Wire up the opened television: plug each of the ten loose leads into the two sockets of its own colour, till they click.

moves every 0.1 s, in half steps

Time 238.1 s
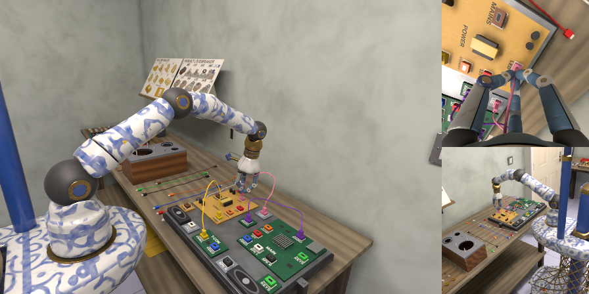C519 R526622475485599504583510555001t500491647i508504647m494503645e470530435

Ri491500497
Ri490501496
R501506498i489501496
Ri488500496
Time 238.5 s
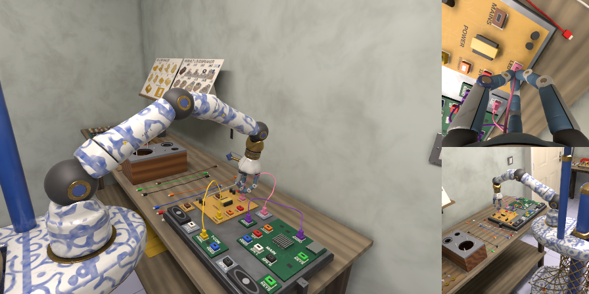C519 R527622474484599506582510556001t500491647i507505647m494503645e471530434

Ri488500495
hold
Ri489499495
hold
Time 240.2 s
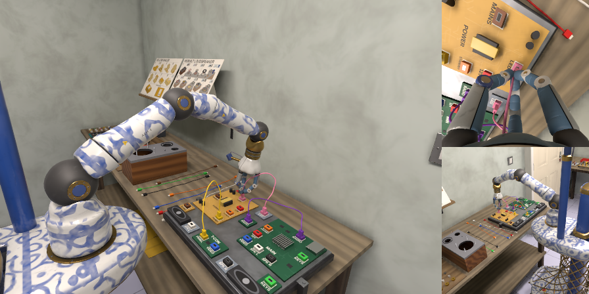C519 R527622474484599505582510556000t500489648i506502647m494503646e471530434

Ri500500499m501500499
Ri500502498
Ri501503499
Rm501499500
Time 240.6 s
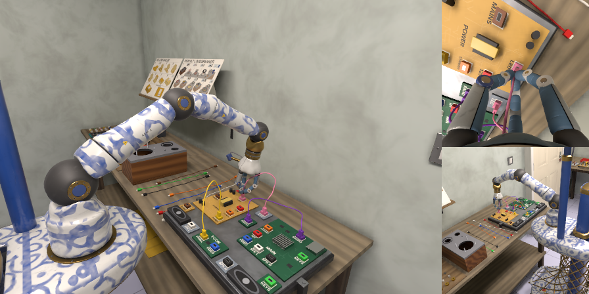C519 R527623474484599505583510556001t500490648i507504646m494504645e471530434

Ri500500501m501498500
hold
R497504501496500492500m502496501
R497506503495500485500i498499501m501498500
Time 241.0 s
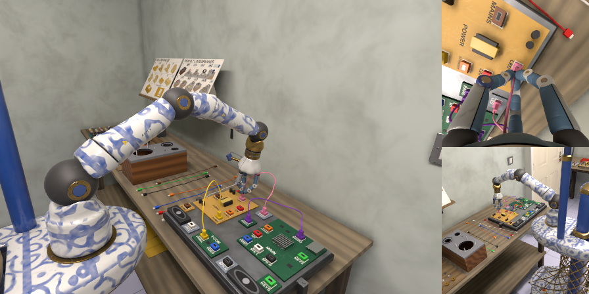C519 R527622474486599505583509555001t500490648i508504646m494504646e470529434

R494506504493500483500i497499501
R496506505493500485500m500500499
R499510502493500489500i497501500
R501512498i497502499
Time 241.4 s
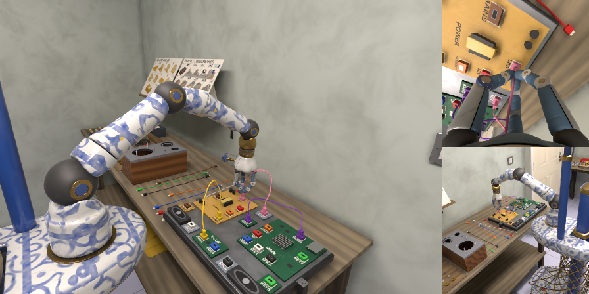C519 R526622475497600501583502555001t500489648i507503647m494504646e464526437

Ri497503498
hold
Ri498503498
R499510497i498502498m500498500
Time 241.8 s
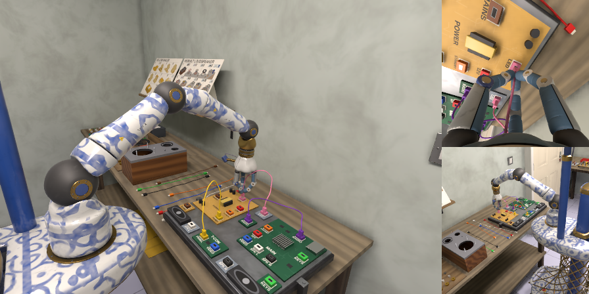C519 R526623475498600500583502555000t500491647i507505646m495504645e464526437

Ri498501499m500497500
Ri499499501m500496501
Ri499497502
Ri497494501m500495501
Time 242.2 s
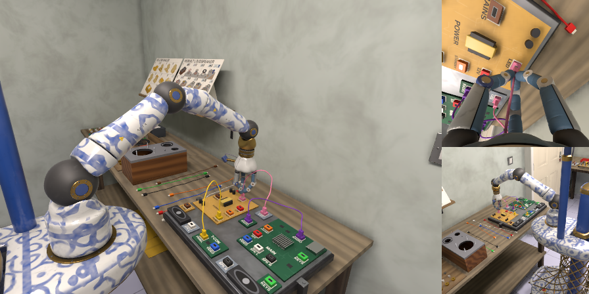C519 R526623475498600500583502555000t500490648i506505646m495503646e464526437

R498510499i498494501
R498512499
R498516499i502501500m501502499
R499518497i503504499
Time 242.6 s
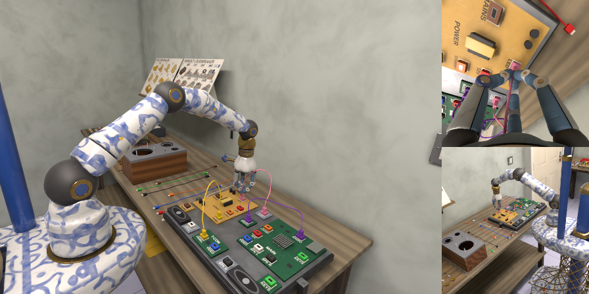C519 R526623475498600500583501555001t500488649i506502647m494500646e464526437

R499520497i506506500m502505498
R499522497i504504499m502505498
R498524499i503503501m501505500
R499524497t500503498i501502504m499505503
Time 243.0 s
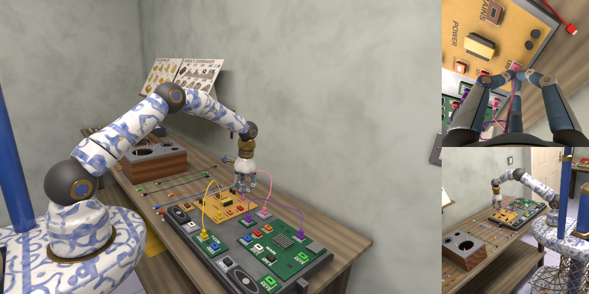C519 R526624475498600500583501555000t500491647i509506644m497504642e464527437

R501526498t500504497i494497501m498502504
R501524498t500505497i492495500m498498504
hold
Rt500501500m498500502
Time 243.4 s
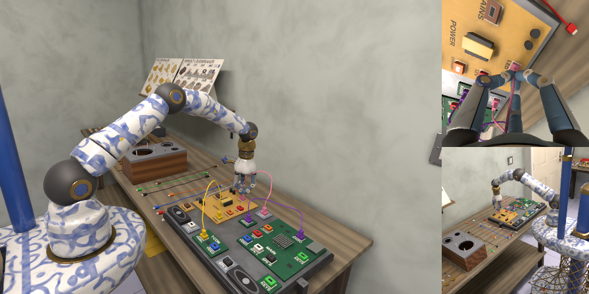C519 R526624475498600501583501555000t500491647i507504645m496502644e465527437

Rt500503499m496502502
Rt500505499m495503503
R497522497m496504503
R499516497t500503499m496504503
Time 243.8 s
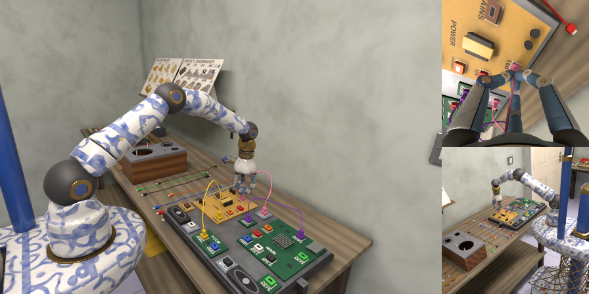C519 R526624475498600501583501555000t500491648i506504646m495503645e465527437

R498508499t500502499i497498499
R498502499m496504503
R498498499t500502499m497503502
R500498500
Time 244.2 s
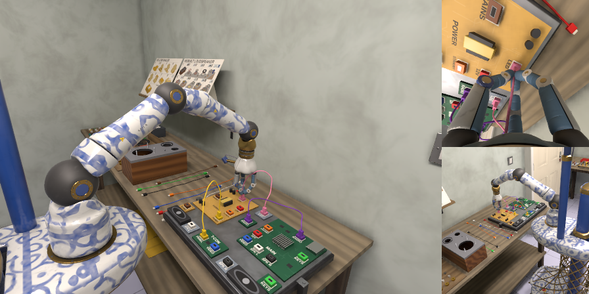C519 R526624475498600500583502555002t500490648i507504646m492505647e464527437

hold
Rm499501501
Rm499501501
Rt500494499i505503500m495502500
Rm495502500
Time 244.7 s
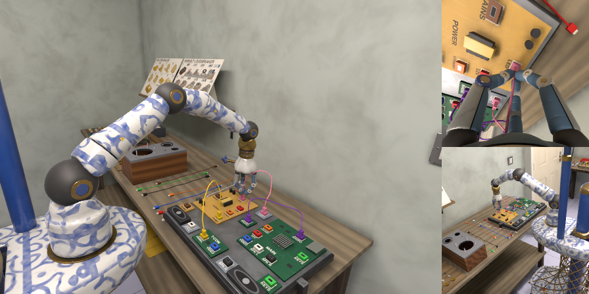C519 R526624475498600500583502555007t500487647i508505646m489507648e465527437

Rt500494499m495502500
Rt500494499i505503500m495502500
Rt500494498i505503499m495502499
Rt500493499i505503499m495502499
